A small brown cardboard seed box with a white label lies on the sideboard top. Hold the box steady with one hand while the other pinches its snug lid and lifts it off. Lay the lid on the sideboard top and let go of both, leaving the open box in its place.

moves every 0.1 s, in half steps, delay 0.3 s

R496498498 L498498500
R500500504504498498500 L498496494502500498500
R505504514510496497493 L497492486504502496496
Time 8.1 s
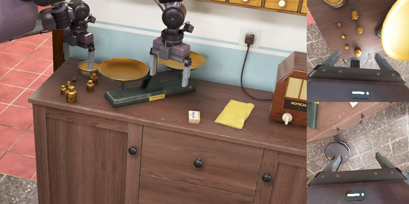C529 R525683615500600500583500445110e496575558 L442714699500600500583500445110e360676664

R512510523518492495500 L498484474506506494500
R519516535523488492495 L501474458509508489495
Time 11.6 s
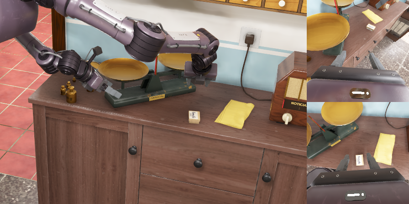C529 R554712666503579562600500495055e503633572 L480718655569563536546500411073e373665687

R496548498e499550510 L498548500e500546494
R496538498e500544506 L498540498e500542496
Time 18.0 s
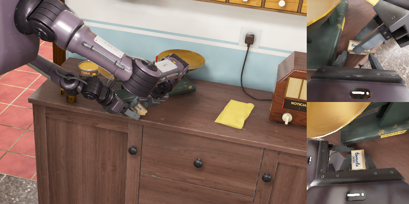C529 R501742672455576546586524544041e501663577 L498747668569563536546500411068e379689680

hold
L496498498500500500497
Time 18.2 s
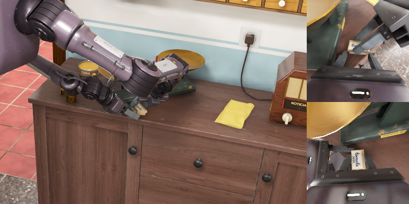C529 R501742672455576546586524544041e501663577 L498747668569563536546500411065e379689680

hold
L498498500500500500497
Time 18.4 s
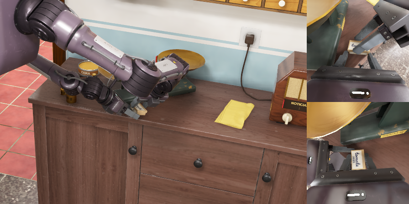C529 R501742672455576546586524544041e501663577 L498747668569563536546500411062e379689680

L498498500
L498498500500500500497
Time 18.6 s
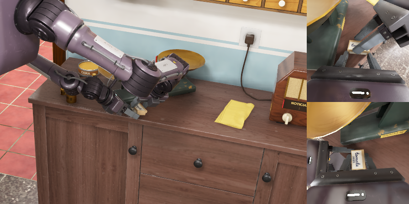C529 R501742673455576546586524544041e501663577 L498747668569563535546500411059e379689680

hold
hold
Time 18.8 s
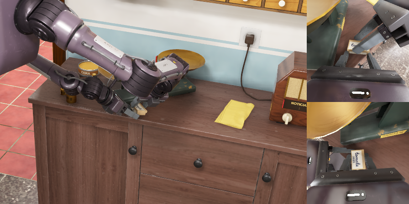C529 R501742673455576546586524544041e501663577 L498747668569563535546500411058e379689680

R496500498
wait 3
R498490498
R502482502500500498500
R515472511502504498500
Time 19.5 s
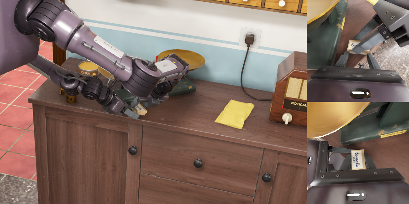C529 R501742673455576546586524544041e501663577 L498747668569563535546500411058e379689680

R532470522502510496500
R551482532501518492500
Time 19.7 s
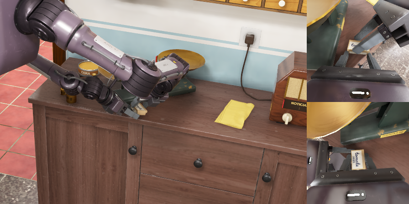C529 R502741673455577546586524544042e502663577 L498746668569563535546500411058e379689680

R568494543503522488500
R576502546505518486500
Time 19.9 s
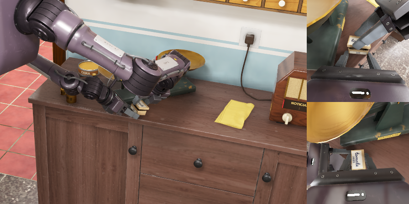C529 R505737675458577548588523541041e502662578 L498747668569563535546500411058e379689680

R576508546505510484500
R572516544507498481500 L496498500
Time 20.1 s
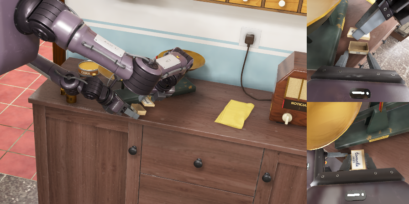C529 R513737680465578552592518534041e502662580 L498747668569563535546500411058e379689680

R565524541509490481500
R546532528507490485500
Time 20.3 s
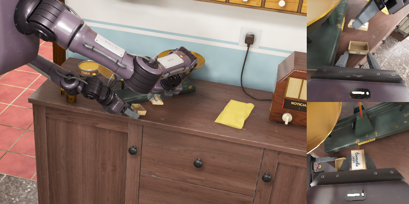C529 R522738685472579555594512530041e503663586 L498747668569563535546500411058e379689680

R527538516505492490500
R512532505
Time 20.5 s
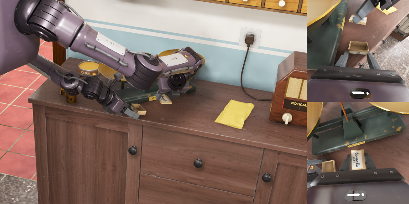C529 R528740688474579556594507533041e503663590 L498747668569563535546500411058e379689680

R502518500
R496508498
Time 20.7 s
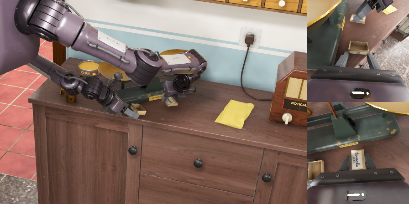C529 R533745692476579557593501538041e502664600 L498747669569563535546500411058e379689680

R494500498500500498500
hold
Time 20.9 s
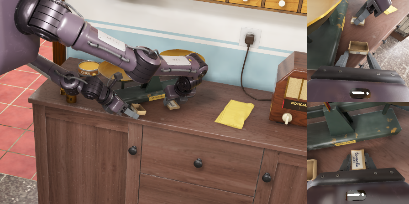C529 R534747692476578557592500538041e502664602 L498747668569563535546500411058e379689680

R496498498 L498498500
hold
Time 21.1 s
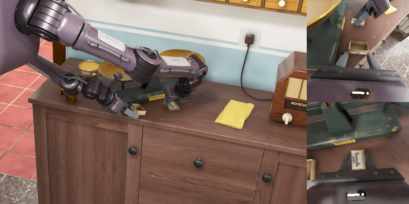C529 R534748692477579557592500538041e501664602 L498747668569563535546500411058e379689680

hold
R496498498500500500511
hold
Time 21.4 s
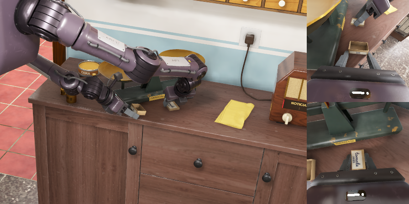C529 R534748692477579557593500538041e501665602 L498747668569563535546500411058e379689680

hold
hold
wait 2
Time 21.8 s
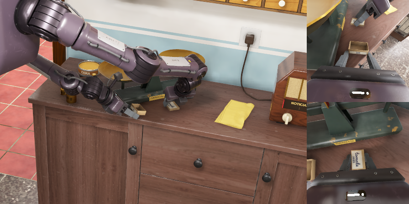C529 R534748692477579557593500538051e501665602 L498747668569563535546500411058e379689680

R496490498
R496482498
R487470493498504502500
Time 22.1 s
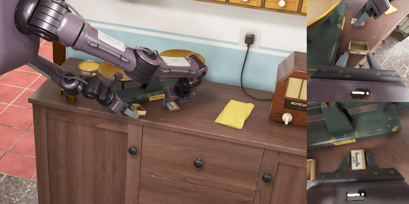C529 R534748692477579557592500538052e501665602 L498747668569563535546500411058e379689680

R470458482496508506500
R449454470495510512500e507492437
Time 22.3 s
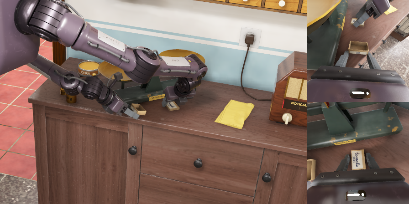C529 R533747692477579557592500538052e502664601 L498747668569563535546500411058e379689680

R430462457491512519500e505490431
R418472452492506521500
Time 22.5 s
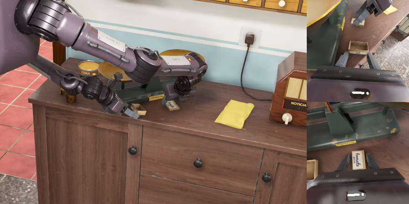C529 R532744691477579557593501536052e502664595 L498747669569563535546500411058e379689680

R412484451493492519500
R414492453495480514500
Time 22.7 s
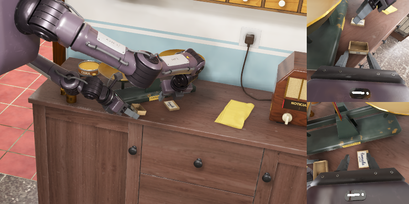C529 R528740688476579556594505533052e503663591 L498747668569563535546500411058e379689680

R420500454497476512500
R439510465499480510500
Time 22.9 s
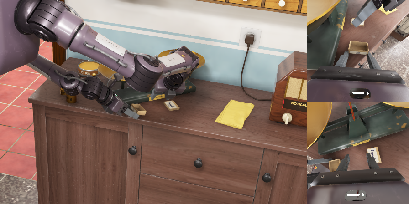C529 R517737682470579554594515531052e503662580 L498747668569563535546500411058e379689680

R462522479
R481526489500496502500
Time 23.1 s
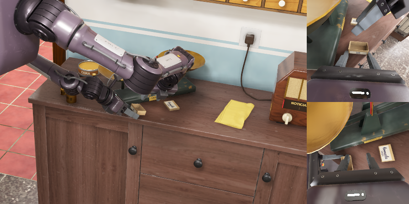C529 R508737677462578550590521538052e502661577 L498747668569563535546500411058e379689680

R490522495
R494514498
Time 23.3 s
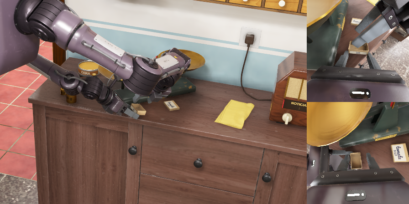C529 R502738673456577547587524543052e502662577 L498747668569563535546500411058e379689680

R496506498
hold
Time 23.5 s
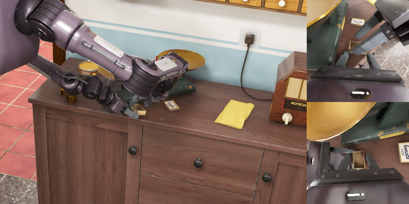C529 R501741673455577546587524544052e502662577 L498747668569563535546500411058e379689680

R498498498500500500497
hold
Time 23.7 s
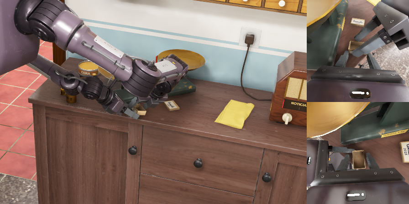C529 R501743672455576546586524544052e501663577 L498747668569563535546500411058e379689680

hold
hold
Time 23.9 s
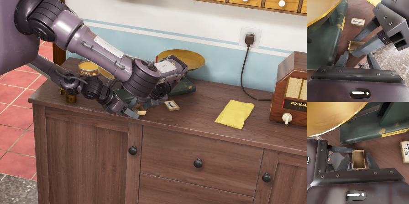C529 R501743672455576546586524544052e501663577 L498747668569563535546500411058e379689680

hold
R496498500500500500497
hold
